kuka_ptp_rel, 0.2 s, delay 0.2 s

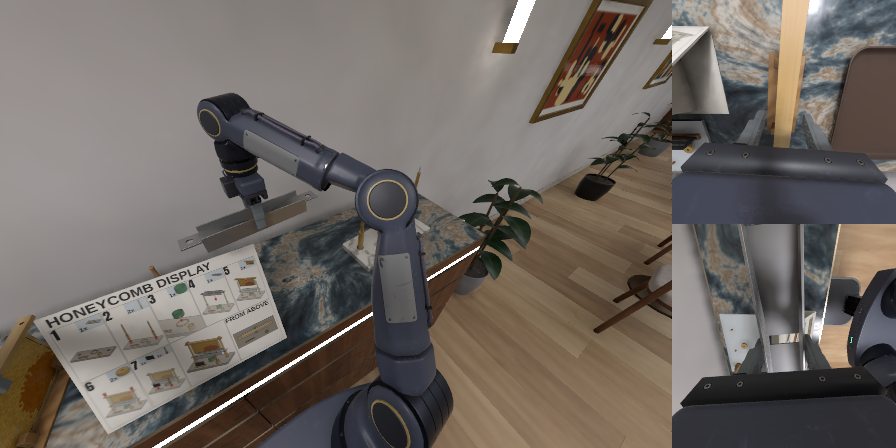R joints -6 37 41 54 -40 109 -60, 506 -102 352, 0 0 -100, -100 -10 0, 52. L joints 3 41 -46 61 13 75 -46, 519 491 144, 0 0 -100, 11 99 0, 54. Torso joints 584. Base. Camera 47 -44 687, 65 -40 -65, -53 -85 0

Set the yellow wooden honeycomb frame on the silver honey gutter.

R: GRIP(39.7)
L: PTP_REL {A1 0.07, A2 0.07, A3 0.03, A4 -0.17, A5 0.02, A6 0.09, A7 0.01}
